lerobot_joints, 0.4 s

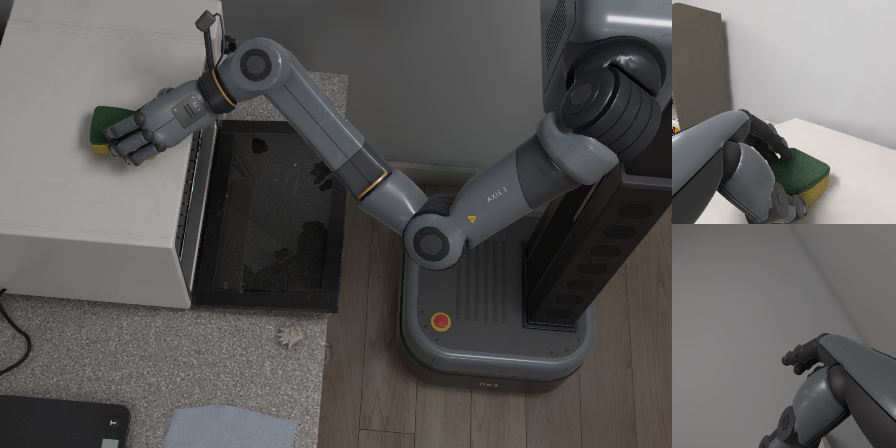R joints 13 16 -11 143 7 -53 80, 534 -111 1385, 58 80 -14, 77 -48 43, 96, tips 17 -13 122, 29 106 124, 6 107 125, -18 107 121. L joints 34 23 -29 93 -20 -78 107, 726 198 1162, 69 -13 -71, -44 -85 -27, 45, tips 17 -15 124, 26 -75 125, 6 -78 125, -15 -72 121. Torso joints 784. Camera 419 884 2312, 0 -44 -90, -100 -8 4
{"right_j1.pos": 13.2, "right_j2.pos": 16.0, "right_j3.pos": -11.5, "right_j4.pos": 143.5, "right_j5.pos": 7.1, "right_j6.pos": -52.6, "right_j7.pos": 79.7, "right_grip.pos": 100, "right_thumb_x.pos": 16.8, "right_thumb_y.pos": -12.7, "right_thumb_z.pos": 121.9, "right_index_x.pos": 29.1, "right_index_y.pos": 105.9, "right_index_z.pos": 123.5, "right_middle_x.pos": 5.6, "right_middle_y.pos": 107.0, "right_middle_z.pos": 124.6, "right_ring_x.pos": -18.0, "right_ring_y.pos": 106.8, "right_ring_z.pos": 121.1, "left_j1.pos": 34.1, "left_j2.pos": 23.4, "left_j3.pos": -28.6, "left_j4.pos": 93.2, "left_j5.pos": -20.4, "left_j6.pos": -78.1, "left_j7.pos": 107.3, "left_grip.pos": 47, "left_thumb_x.pos": 17.3, "left_thumb_y.pos": -15.0, "left_thumb_z.pos": 124.1, "left_index_x.pos": 26.1, "left_index_y.pos": -75.0, "left_index_z.pos": 124.8, "left_middle_x.pos": 5.6, "left_middle_y.pos": -78.2, "left_middle_z.pos": 125.3, "left_ring_x.pos": -14.8, "left_ring_y.pos": -71.7, "left_ring_z.pos": 121.4, "t1.pos": 784.2}

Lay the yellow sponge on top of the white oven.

{"right_j1.pos": 13.2, "right_j2.pos": 16.0, "right_j3.pos": -11.5, "right_j4.pos": 143.5, "right_j5.pos": 7.1, "right_j6.pos": -52.6, "right_j7.pos": 79.7, "right_grip.pos": 100, "right_thumb_x.pos": 16.8, "right_thumb_y.pos": -12.7, "right_thumb_z.pos": 121.9, "right_index_x.pos": 29.1, "right_index_y.pos": 105.9, "right_index_z.pos": 123.5, "right_middle_x.pos": 5.6, "right_middle_y.pos": 107.0, "right_middle_z.pos": 124.6, "right_ring_x.pos": -18.0, "right_ring_y.pos": 106.8, "right_ring_z.pos": 121.1, "left_j1.pos": 33.8, "left_j2.pos": 23.4, "left_j3.pos": -28.7, "left_j4.pos": 93.1, "left_j5.pos": -20.7, "left_j6.pos": -77.7, "left_j7.pos": 107.6, "left_grip.pos": 31, "left_thumb_x.pos": 17.3, "left_thumb_y.pos": -21.1, "left_thumb_z.pos": 123.7, "left_index_x.pos": 26.1, "left_index_y.pos": -74.1, "left_index_z.pos": 124.8, "left_middle_x.pos": 5.6, "left_middle_y.pos": -74.4, "left_middle_z.pos": 124.6, "left_ring_x.pos": -15.0, "left_ring_y.pos": -70.1, "left_ring_z.pos": 120.8, "t1.pos": 784.2}
